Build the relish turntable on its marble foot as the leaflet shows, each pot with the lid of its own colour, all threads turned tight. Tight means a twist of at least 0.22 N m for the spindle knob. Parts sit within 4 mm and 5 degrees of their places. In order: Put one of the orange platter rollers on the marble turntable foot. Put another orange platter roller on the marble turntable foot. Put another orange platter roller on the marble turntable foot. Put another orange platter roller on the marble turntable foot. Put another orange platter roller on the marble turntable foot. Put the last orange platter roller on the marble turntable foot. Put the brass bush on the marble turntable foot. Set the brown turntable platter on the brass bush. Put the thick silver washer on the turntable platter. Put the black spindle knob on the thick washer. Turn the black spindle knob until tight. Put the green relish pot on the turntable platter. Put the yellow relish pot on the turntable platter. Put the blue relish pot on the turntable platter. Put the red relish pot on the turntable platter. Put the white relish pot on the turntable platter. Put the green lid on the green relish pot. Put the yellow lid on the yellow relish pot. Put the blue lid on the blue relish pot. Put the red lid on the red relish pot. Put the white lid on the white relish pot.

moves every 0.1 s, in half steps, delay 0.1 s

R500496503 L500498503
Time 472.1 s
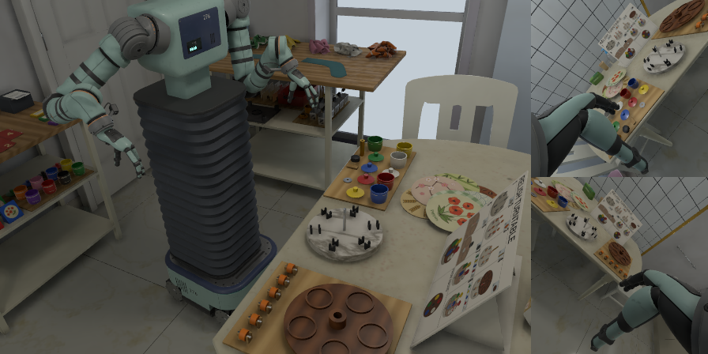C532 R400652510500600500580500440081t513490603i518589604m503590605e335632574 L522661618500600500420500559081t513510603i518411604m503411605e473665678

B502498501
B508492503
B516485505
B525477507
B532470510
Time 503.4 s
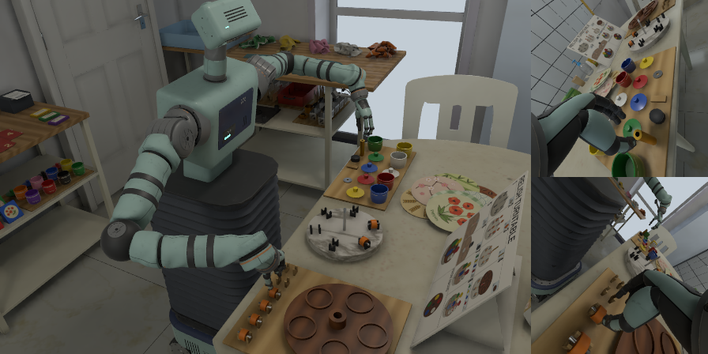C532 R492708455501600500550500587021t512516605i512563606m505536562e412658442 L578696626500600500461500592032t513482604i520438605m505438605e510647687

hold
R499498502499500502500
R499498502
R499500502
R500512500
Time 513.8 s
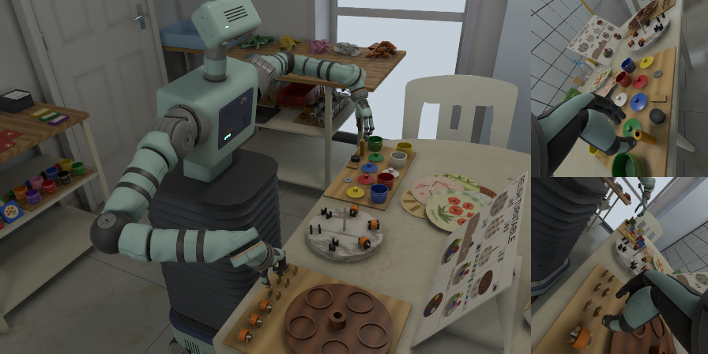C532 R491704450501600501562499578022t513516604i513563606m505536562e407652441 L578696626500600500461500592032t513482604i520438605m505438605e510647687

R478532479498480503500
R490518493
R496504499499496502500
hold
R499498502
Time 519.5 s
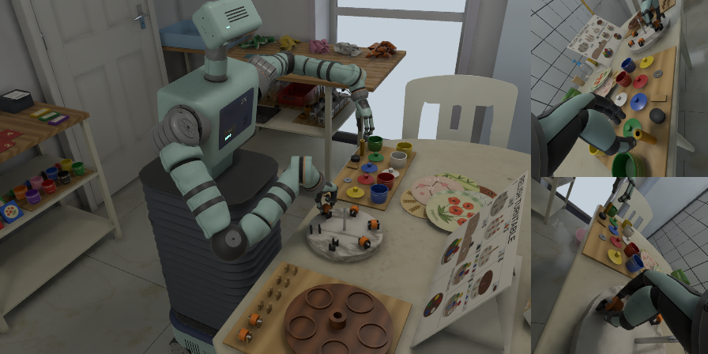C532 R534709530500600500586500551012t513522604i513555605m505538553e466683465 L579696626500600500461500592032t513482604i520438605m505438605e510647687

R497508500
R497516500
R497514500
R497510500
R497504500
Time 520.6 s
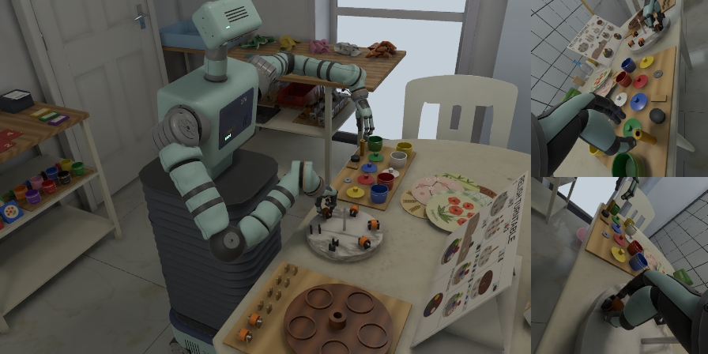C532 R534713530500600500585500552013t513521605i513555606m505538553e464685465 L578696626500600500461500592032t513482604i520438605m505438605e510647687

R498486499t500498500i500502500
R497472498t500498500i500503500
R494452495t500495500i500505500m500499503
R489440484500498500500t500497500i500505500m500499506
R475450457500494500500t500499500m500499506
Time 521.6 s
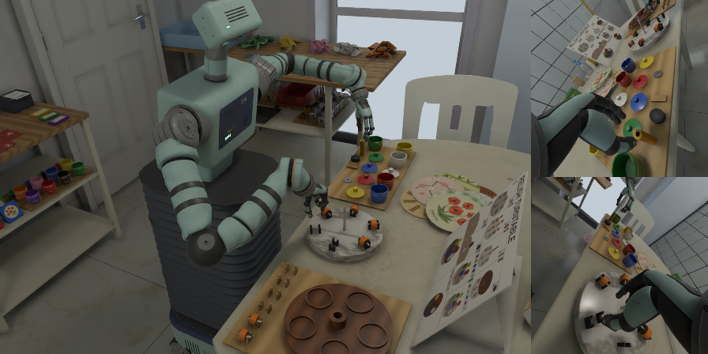C532 R523700511500600500579500561021t513516605i513563606m505536561e451673449 L578696626500600500461500592032t513482604i520438605m505438605e510647687

R447506404499486502500e406460466
R447504404499488502500e410456474
R446504405500488500500e416454483
R446504405500488500500e424456489
R447504404499488502500e435458494
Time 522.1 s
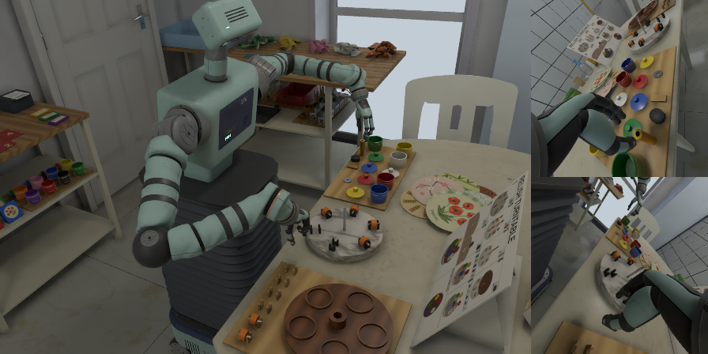C532 R508701485501600500571499571021t513516605i513563606m505536562e425662441 L578696626500600500461500592032t513482604i520438605m505438605e510647687

R447506404499486502500
R446504405499486502500
R446504405499488502500
R446506405500488500500
R446506405500486500500
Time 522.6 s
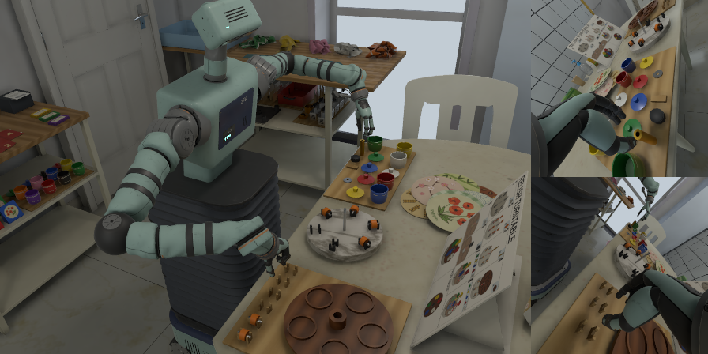C532 R494703458500600500561499579021t513516605i513563606m505536562e409651441 L578696626500600500461500592032t513482604i520438605m505438605e510647687

R449512408499486502500
R453518416499488502500
R464526441499490502500
R479530467
R489520487498496503500
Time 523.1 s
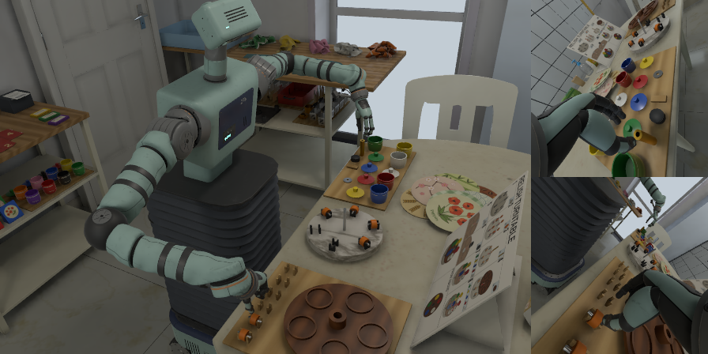C532 R481707436501600501552498585021t513516605i513563606m505536562e406650441 L578696626500600500461500592032t513482604i520438605m505438605e510647687

hold
hold
R499498502
R499500502
R499512502
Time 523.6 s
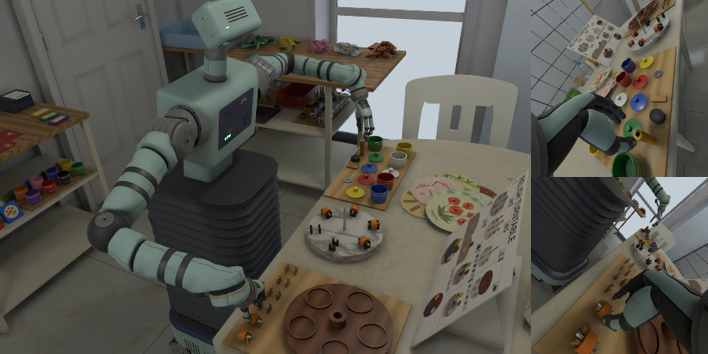C532 R480710434500600500550500586021t513516605i513563606m505536562e406651441 L578696626500600500461500592032t513482604i520438605m505438605e510647687

R498524503498502499500
R496528502
R496526502
R499516502
hold
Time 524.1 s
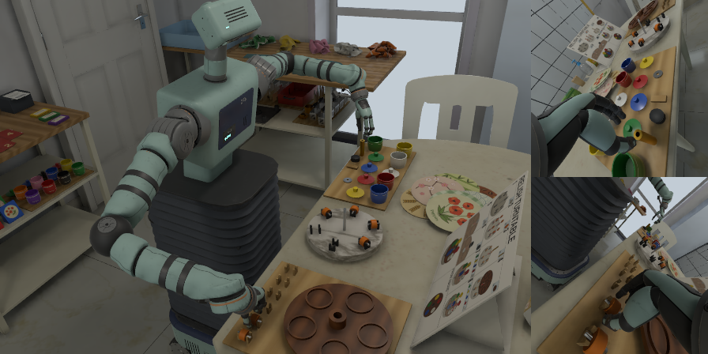C532 R479716434500600500551500586021t513516605i513563606m505536562e407655443 L578696626500600500461500592032t513482604i520438605m505438605e510647687

hold
hold
Rt500506500i500494500
hold
Rt500505500i500494500
Ri500493500
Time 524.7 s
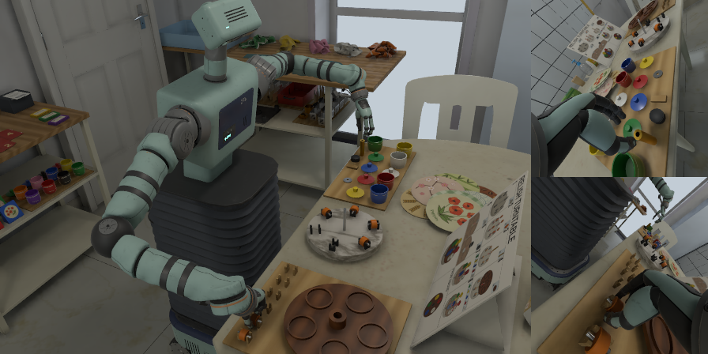C532 R480717434500600500551500586014t513520605i513558606m505536562e407656443 L578696626500600500461500592032t513482604i520438605m505438605e510647687

Rt500500499i500494500
Rt500503499i500496499
Rt500509498i501494498m500500499
Rt501513497i502491496m500500497
R497486500t501513497i502490497
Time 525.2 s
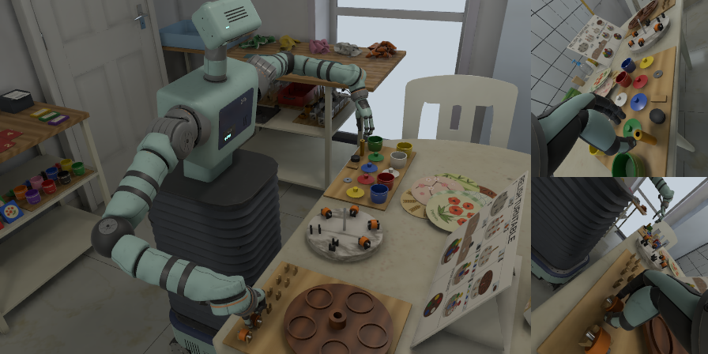C532 R480717434500600500551500586012t512521604i513555606m505536561e407656443 L578696626500600500461500592032t513482604i520438605m505438605e510647687

R497466500m500500497
R502450507500498500500i501489497m500500497
R510440520500494500500
R522446541501490498500m500500497
R536462569501486498500
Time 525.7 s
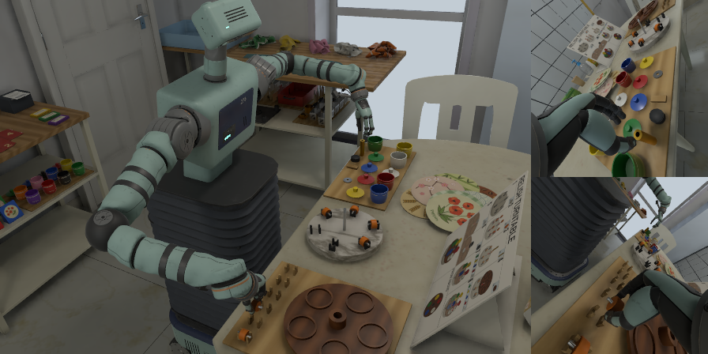C532 R481706437500600499549501587011t513522604i512555605m505536557e406650441 L578696626500600500461500592032t513482604i520438605m505438605e510647687

R548476587502484501500
R551488592502482501500m500501498
R550494594501482498500
R550494594501482498500
R552494595501482498500
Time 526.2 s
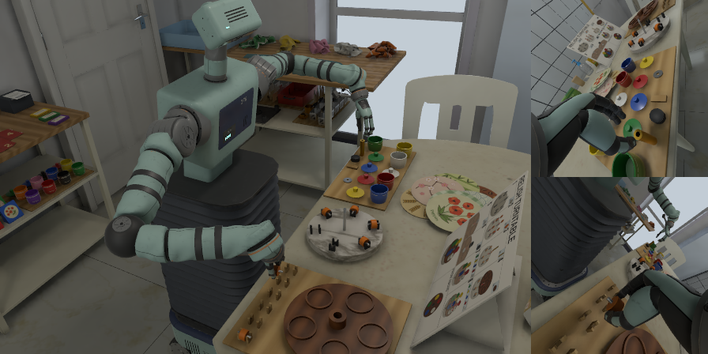C532 R493702458500600500535500593012t513522604i512555605m505537554e416653439 L579696626500600500461500592032t513482604i520438605m505438605e511647687

R552496595501482498500
R552496595500480500500
R550496594500482500500e589538518
R550496594501482498500e589538524
R550494594501482498500e593530529
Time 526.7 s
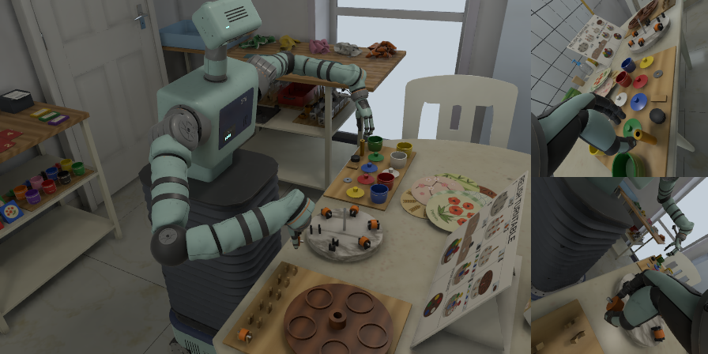C532 R510702487500600499517501599012t513522604i512555605m505537553e438663441 L579696626500600500461500592032t513482604i520438605m505438605e510647687

R550498591501482498500
R548504587501482498500
R537514572503486500500
R522524544501490498500
R509522522501494498500
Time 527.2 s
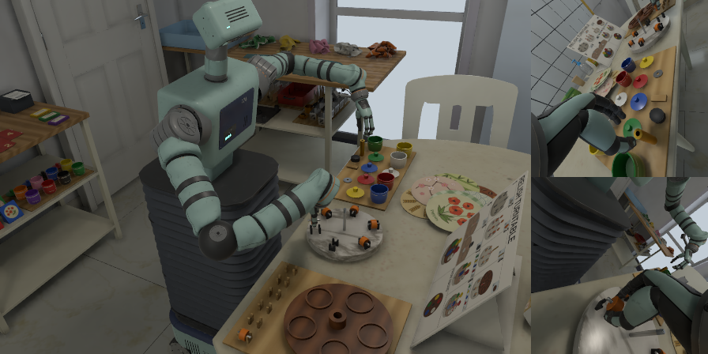C532 R523704510499600500501500600012t513522604i512555605m505537553e462669450 L579696626500600500461500592032t513482604i520438605m505438605e510647687

hold
hold
hold
hold
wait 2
R497498498
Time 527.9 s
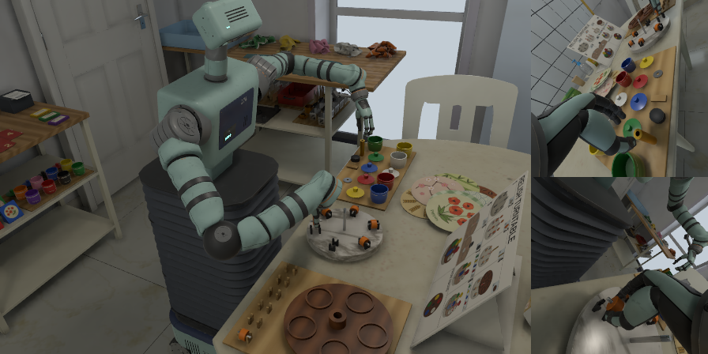C532 R523707511500600500499500600012t513522604i512555605m505537553e464671453 L579696626500600500461500592032t513482604i520438605m505438605e510647687

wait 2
R498496499
hold
R498498499
R496500499
R496504499500502500500
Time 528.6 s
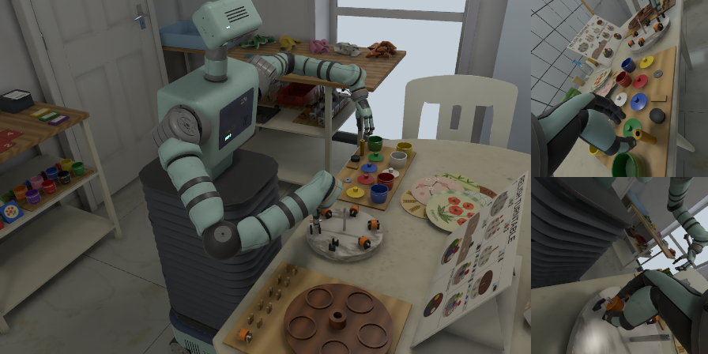C532 R523707511500600500499500600012t513522604i512555605m505537553e464671453 L579696626500600500461500592032t513482604i520438605m505438605e510647687

R497510500
R497512500
R498508499
hold
hold
